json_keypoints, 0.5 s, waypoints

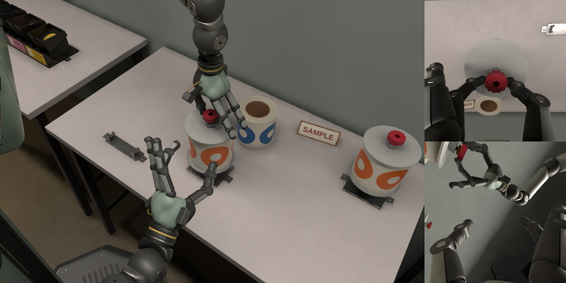R 388 -153 1110, 70 57 42, -66 31 68, 84, tips 0 -51 145, 23 99 133, 0 50 147, -23 102 129. L 513 18 1036, 0 -1 -100, -37 93 -1, 34, tips 0 28 145, 23 -93 137, 0 -24 146, -23 -93 137. Base. Camera 216 -582 1682, 30 59 -75, 90 -45 0
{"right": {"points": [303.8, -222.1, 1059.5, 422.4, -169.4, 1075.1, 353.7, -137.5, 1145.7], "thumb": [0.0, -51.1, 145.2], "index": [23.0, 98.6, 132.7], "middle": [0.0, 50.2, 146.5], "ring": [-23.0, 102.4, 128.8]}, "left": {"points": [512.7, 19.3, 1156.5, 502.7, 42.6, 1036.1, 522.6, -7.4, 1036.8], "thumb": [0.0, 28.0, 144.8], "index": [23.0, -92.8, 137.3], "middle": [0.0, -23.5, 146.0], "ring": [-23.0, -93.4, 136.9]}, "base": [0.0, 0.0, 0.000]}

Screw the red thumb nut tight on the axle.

{"right": {"points": [304.0, -222.1, 1059.0, 422.9, -169.5, 1074.2, 353.7, -137.3, 1145.4], "thumb": [0.0, -51.4, 145.2], "index": [23.0, 101.7, 129.6], "middle": [0.0, 50.5, 146.5], "ring": [-23.0, 101.9, 129.0]}, "left": {"points": [512.2, 19.4, 1157.5, 523.3, 32.6, 1037.1, 499.3, 1.4, 1037.9], "thumb": [0.0, 14.7, 141.1], "index": [23.0, -84.6, 142.6], "middle": [0.0, -4.7, 139.1], "ring": [-23.0, -83.5, 142.3]}, "base": [0.0, 0.1, 0.000]}
